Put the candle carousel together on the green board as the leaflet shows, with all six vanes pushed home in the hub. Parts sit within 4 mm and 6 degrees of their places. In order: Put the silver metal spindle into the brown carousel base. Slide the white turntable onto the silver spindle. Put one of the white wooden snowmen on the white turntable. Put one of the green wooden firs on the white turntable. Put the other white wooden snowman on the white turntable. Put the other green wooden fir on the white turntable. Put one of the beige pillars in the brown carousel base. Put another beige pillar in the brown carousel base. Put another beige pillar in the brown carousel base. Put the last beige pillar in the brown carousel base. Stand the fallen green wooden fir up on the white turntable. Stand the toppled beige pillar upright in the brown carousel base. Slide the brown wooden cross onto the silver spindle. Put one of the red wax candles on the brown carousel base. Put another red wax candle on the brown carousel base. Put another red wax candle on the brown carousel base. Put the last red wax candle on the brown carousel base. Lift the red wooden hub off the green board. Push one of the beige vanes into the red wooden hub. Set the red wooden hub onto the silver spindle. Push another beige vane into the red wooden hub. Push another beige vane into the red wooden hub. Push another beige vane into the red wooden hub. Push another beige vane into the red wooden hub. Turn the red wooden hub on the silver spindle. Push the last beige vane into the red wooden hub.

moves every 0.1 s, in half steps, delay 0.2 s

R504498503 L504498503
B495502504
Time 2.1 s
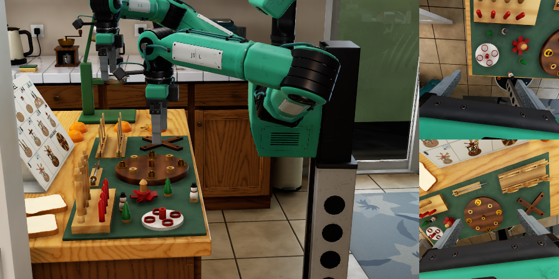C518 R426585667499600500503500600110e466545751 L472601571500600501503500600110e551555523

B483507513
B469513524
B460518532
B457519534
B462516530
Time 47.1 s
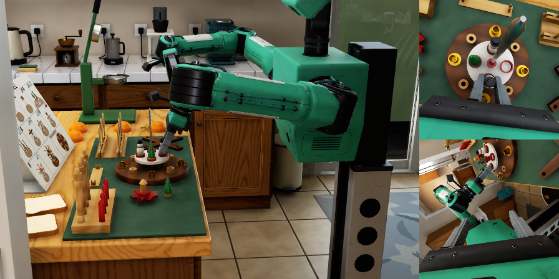C518 R475600716525541413510589545080e535580821 L465639654459591498490498599020e493570564

hold
L506486499
L516448500
L523424494500496500505
L520436476500480500500
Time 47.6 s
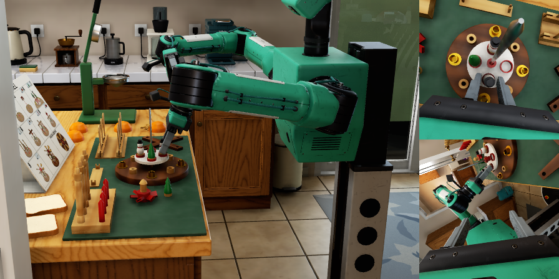C518 R475600716525541413510589545080e535580821 L466638654459591498490498599031e493569564

L515464453500464500500e517472486
L513486427498448500500e518482476
L515500409498436500500e519494466
L516512403498432500500e520500462
L518524403498430500500e520506460
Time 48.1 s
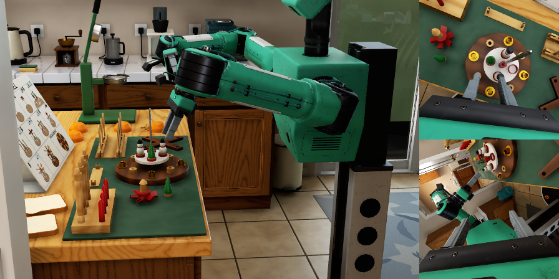C518 R475600716525541413510589545080e535580821 L470625644461591487465498594036e498561560

L519538409498432500500
L520550416498438500500
L517548433498450500500
L513536453498464502500
L506518478
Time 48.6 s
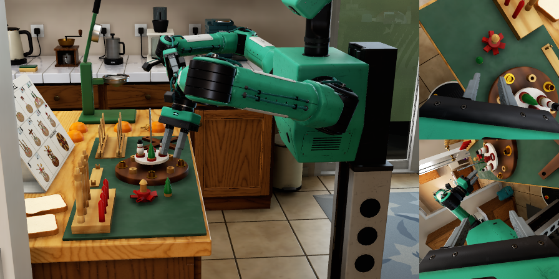C518 R475600716525541413510589545080e535580821 L474633620477591466417499555036e503565549

L505504494500496500500
hold
L502498498
hold
hold
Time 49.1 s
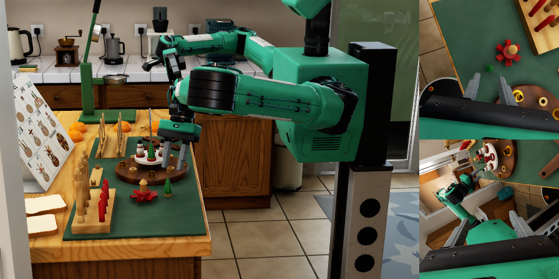C518 R475600716525541413510589545080e536580821 L476638614483591462409500541036e504568546

hold
L502498498
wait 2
L497524486
L492548475
L493558471e501530490
L492552475e501524492
L496536483
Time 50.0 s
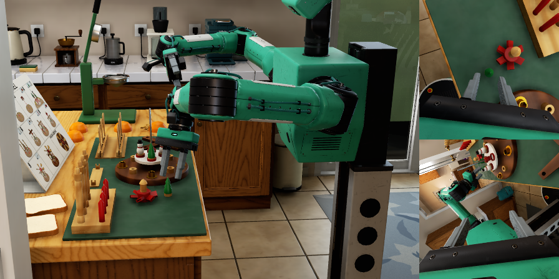C518 R475600716525541413510589545080e535580821 L474645610483591462409500541036e504571544

L499520490500500500474
hold
L502502498
hold
L502496498
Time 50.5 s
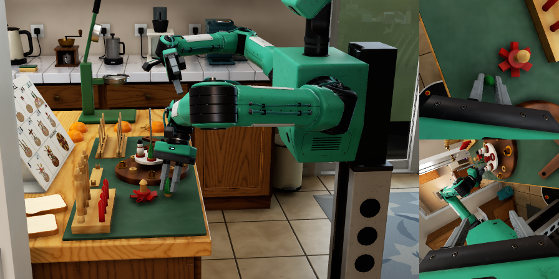C518 R475600716525541413510589545080e536580821 L473652607483591462409500541021e504575543

L502480498
L506462505
L519448534
L534442568e471464551
L538438588e463458573
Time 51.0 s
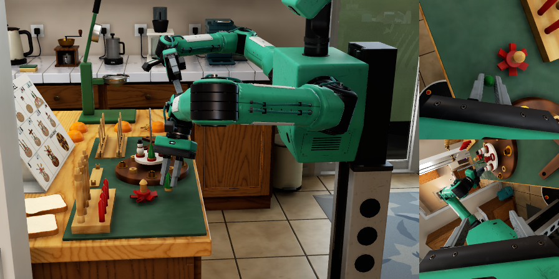C518 R475600716525542413510589545080e536580821 L474647609483591462409500541020e505574542

L533436594
L517438598e467452591
L498440600e476432602
L476446600502498500500e480446603
L459452594e486456599
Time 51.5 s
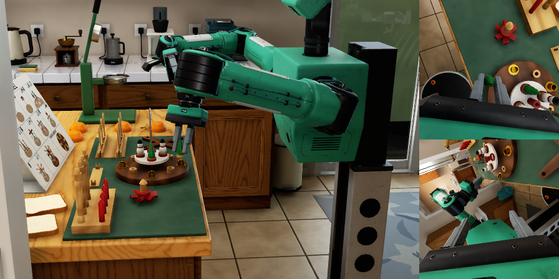C518 R475600716525541413510589545080e535580821 L480630634483591461409500541020e496562562

L443462589e492458600
L434478582
L428516555
L429554523
L448564501500500502500
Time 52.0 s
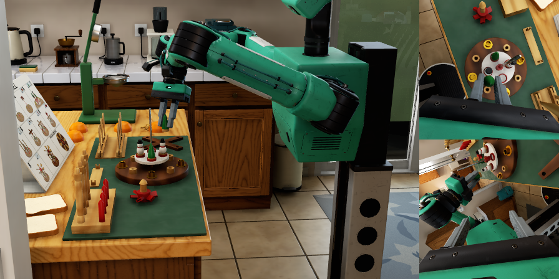C518 R475600716525541413510589545080e535579821 L466621659484591462408500540020e492550589

L473556493
L493532493
hold
hold
hold
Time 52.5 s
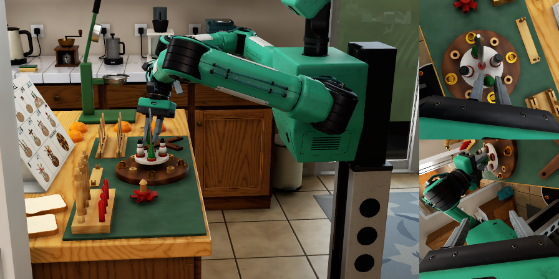C518 R475600716525542413510589545080e535579821 L456634660483591461408500540020e488560595

L500500498
L498504498502500500500
L498506498504500500500
L498508498506500501500
L500508498
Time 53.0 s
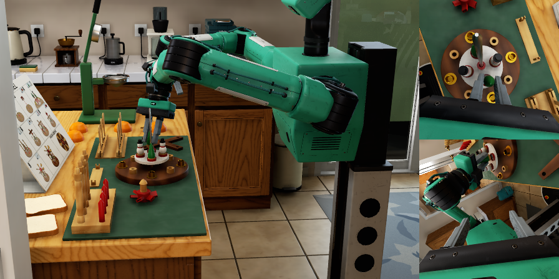C518 R475600716525541413510589545080e535579821 L455635660483591462408499540020e488560594

L502510498
L502510498e499502508
hold
L502500498
hold
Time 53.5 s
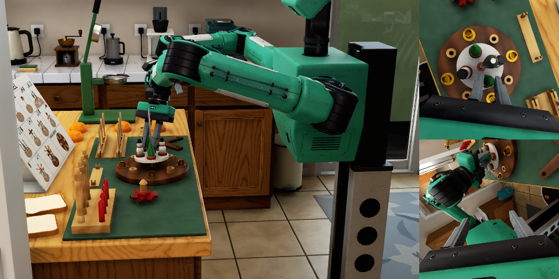C518 R475600716525541413510589545080e535580821 L455638660483592464408499540020e487561594

hold
L502500498500500500510
hold
hold
hold
L504478502
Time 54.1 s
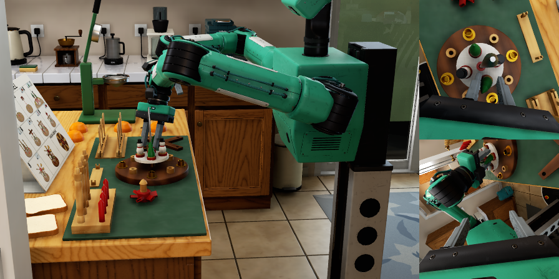C518 R475600716525541413510589545080e535580821 L455638660483592464408499540031e487561594

L509438511
L498420518502498500500
L470434517506494499503
L444456497510490497500
L425472461517486496500e499510468
